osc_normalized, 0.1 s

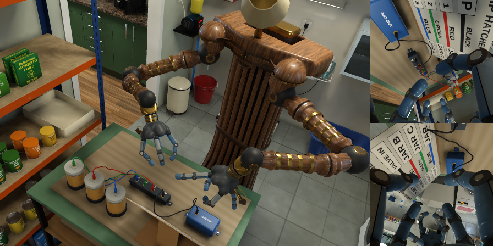R 667 49 323, 16 62 -77, -83 51 23, 69, tips 0 -45 179, 44 0 179, 0 44 179, -45 0 179. L 655 305 321, 31 -37 -87, 77 64 0, 28, tips 0 24 163, 146 0 157, 0 -24 163, -147 0 157. Base. Camera 1339 731 1364, -58 -50 -65, -71 69 11

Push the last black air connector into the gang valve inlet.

[0.000, 0.001, 0.005, 0.003, -0.006, -0.002, 0.29, 0.000, 0.000, 0.000, 0.000, 0.000, 0.000, 0.000, 0.000, 0.000, 0.000, 0.000, 0.000, 0.000, 0.000, 0.000, 0.000, 0.000, 0.000, 0.71, 0.000, 0.000, 0.000, 0.000, 0.000, 0.000, 0.000, 0.000, 0.000, 0.000, 0.000, 0.000, 0.000, 0.000, 0.000]
